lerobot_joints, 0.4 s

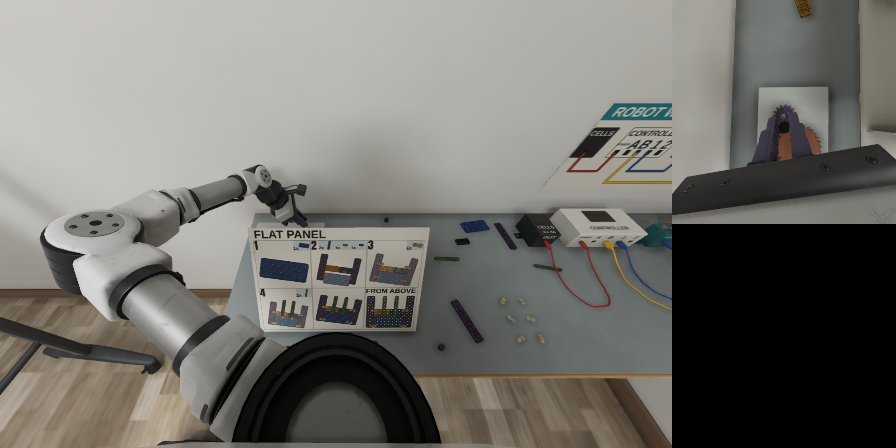R joints -65 100 114 91 51 52 69, 769 112 91, 12 -46 -88, -97 -23 -1, 15. Torso joints 678. Base. Camera 248 0 686, 65 0 -76, 0 -100 0
{"j1.pos": -64.5, "j2.pos": 99.9, "j3.pos": 113.8, "j4.pos": 91.3, "j5.pos": 51.2, "j6.pos": 52.3, "j7.pos": 69.5, "grip.pos": 14, "t1.pos": 677.7, "forward.pos": 0.0, "left.pos": 0.0, "turn_left.pos": 0.0}

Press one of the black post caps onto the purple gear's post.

{"j1.pos": -64.9, "j2.pos": 98.7, "j3.pos": 114.0, "j4.pos": 89.8, "j5.pos": 51.6, "j6.pos": 53.0, "j7.pos": 71.4, "grip.pos": 0, "t1.pos": 677.8, "forward.pos": 0.0, "left.pos": -0.1, "turn_left.pos": 0.0}
